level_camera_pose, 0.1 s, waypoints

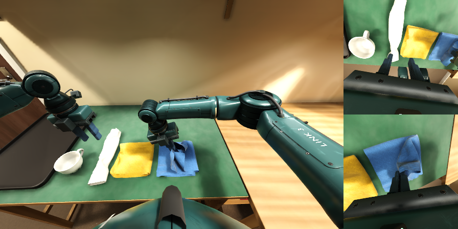R 0 433 298, 35 94 -1, 94 -35 0, 2. L -293 338 277, 16 99 0, 99 -16 -1, 43. Base. Head 0 40. Camera 1311, 0 64 77, 100 0 0
R500608324535594499594465500002 L427584319516599500599484499043 B500500500 E500500

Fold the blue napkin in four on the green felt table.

R495613324538592499592462500004 L427585319516599499599484498043 E500502
